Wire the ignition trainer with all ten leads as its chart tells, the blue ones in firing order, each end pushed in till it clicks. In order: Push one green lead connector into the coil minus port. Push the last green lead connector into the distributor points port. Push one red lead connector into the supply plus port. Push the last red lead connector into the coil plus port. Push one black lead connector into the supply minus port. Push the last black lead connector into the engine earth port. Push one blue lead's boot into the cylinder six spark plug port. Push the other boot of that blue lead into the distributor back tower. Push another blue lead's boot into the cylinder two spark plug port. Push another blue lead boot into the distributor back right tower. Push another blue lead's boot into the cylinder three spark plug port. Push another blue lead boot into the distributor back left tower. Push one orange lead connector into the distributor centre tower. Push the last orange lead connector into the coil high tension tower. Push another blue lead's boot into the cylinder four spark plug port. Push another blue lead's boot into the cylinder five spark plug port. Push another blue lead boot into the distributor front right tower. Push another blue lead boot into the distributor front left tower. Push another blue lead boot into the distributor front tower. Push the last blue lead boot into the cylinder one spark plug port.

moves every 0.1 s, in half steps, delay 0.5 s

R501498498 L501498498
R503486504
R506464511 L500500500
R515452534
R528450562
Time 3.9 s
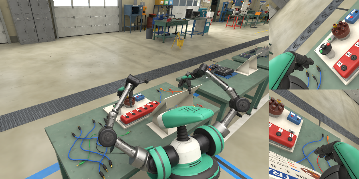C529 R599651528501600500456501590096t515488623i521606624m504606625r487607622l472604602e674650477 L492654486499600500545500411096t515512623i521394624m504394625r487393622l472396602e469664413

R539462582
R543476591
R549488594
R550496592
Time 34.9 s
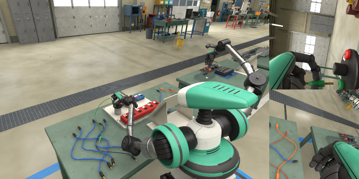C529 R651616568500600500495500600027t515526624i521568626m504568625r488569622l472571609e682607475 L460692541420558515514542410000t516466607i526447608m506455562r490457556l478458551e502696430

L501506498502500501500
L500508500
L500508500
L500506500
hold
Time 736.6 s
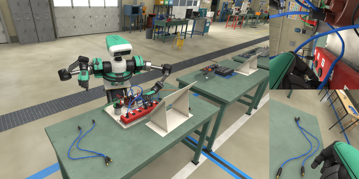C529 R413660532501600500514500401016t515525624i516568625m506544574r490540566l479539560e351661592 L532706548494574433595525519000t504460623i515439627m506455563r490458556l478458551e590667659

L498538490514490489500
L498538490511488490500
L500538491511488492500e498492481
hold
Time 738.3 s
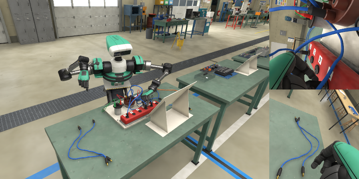C529 R414660532501600500514500401016t515525624i516568625m506544574r490540566l479539560e351661592 L532706548508579440594514530000t502460623i515439627m506455563r490458556l478458551e590663656

hold
L507526494
L507512494505504498500t516465482i508541479r500499500
L505510494t514475489i506534485m500500502r500500502l500501501
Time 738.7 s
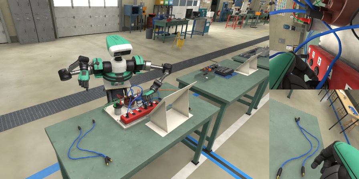C529 R414660532501600500515500401016t515525624i516568625m506544574r490540566l479539560e351661592 L532706548503579439597513522000t503460623i515439627m506455563r490458556l478458551e589664655

Lt512496498i502512495m500501504r500501504l501502506
Lt509511501i499497498m500503508r500502508l501502505
L506514496t509513501i498494498m500501509r500501506
Lt510513501i498494498m500500506r500501505l500500502
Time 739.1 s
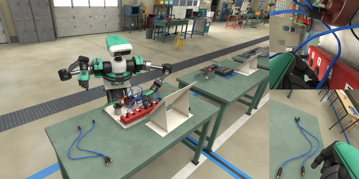C529 R414660532501600500514500401016t515525624i516568625m506544574r490540566l479539560e351661592 L532706548503580440597513521000t503460623i515439627m506455563r490458556l478458551e589664655

Lt508512501i499495499m500499503r500500505l500500502
Lt506511500i500498500m500500502r500500505
Lt504509500i500500501m500500501r500499506l500500502
L507504494501508498500r500498505
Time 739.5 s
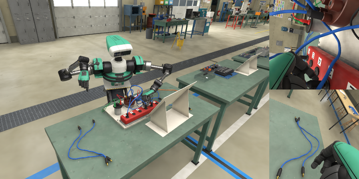C529 R414660531501600500514500401016t515525624i516568625m506544574r490540566l479539560e351661592 L532706548503580440597512520002t509464623i516437626m506457569r490460560l479461556e589663654

L507496494501516494500t500506500r500498505
L506492492500518491500t498504501i500501500r500498503l501500501
L505490494500518491500t497504501
L504486495500520491500t497503501r500499501
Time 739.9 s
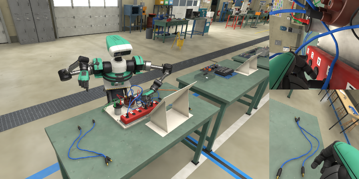C529 R414660531501600500515500401016t515525624i516568625m506544574r490540566l479539560e351661592 L532706548504581441597511521015t518474624i515432625m506457574r490461565l478461558e589663654

L504484495500518491500t497502501
L499486497500512496500t497499500m499499501r500499500
L496490498t498496499i500503499
Lt499495499i500504499r500499499
